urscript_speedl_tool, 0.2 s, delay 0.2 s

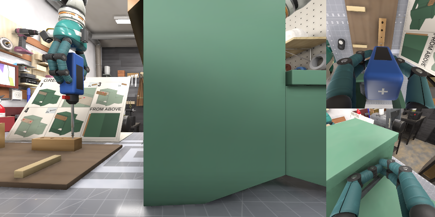R 160 -157 405, -67 47 57, 65 0 76, 0, tips 0 -3 142, 12 4 147, -12 3 147. L -247 -78 366, -1 100 -1, 7 1 100, 35, tips 0 29 145, 12 -24 146, -12 -24 146. Base. Head 25 0. Camera 1080, 0 0 100, 100 0 0

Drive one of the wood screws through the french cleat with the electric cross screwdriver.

speedl(in_tool([0.000, 0.000, 0.000, 0.00, 0.00, 0.00]), a=5) # right
rq_move(255) # right
set_thumb([0.000, 0.000, 0.000]) # right
set_index([0.000, 0.000, 0.000]) # right
set_middle([0.000, 0.000, 0.000]) # right
speedl(in_tool([0.002, 0.001, -0.053, 0.00, 0.00, 0.00]), a=5) # left
rq_move(214) # left
set_thumb([0.000, 0.000, 0.000]) # left
set_index([0.000, 0.000, 0.000]) # left
set_middle([0.000, 0.000, 0.000]) # left
set_base([0.000, 0.000, 0.00])
set_head([0.00, 0.00])
